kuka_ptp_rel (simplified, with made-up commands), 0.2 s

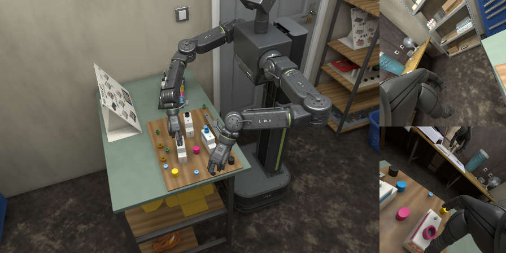R joints 86 -4 -107 57 115 -39 -30, 541 170 133, 0 0 -100, 17 99 0, 81, tips 12 -11 103, 20 89 104, 5 90 106, -8 33 55, -18 32 50. L joints 6 92 -10 112 58 -67 64, 469 485 233, 0 0 -100, -83 -56 0, 39, tips 13 -14 104, 20 -65 105, 5 -65 105, -8 -34 56, -18 -33 50. Torso joints 760. Base. Camera 719 1141 1127, -17 -71 -69, -95 30 -7

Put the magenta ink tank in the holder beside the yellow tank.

R: PTP_REL {A1 -2.46, A2 -0.31, A3 0.47, A4 -1.27, A5 -1.59, A6 0.53, A7 -0.82}
R: GRIP(80.1)
L: PTP_REL {A1 -0.01, A2 -0.11, A3 0.07, A4 -0.03, A5 -0.04, A6 -0.08, A7 -0.07}
L: GRIP(39.3)
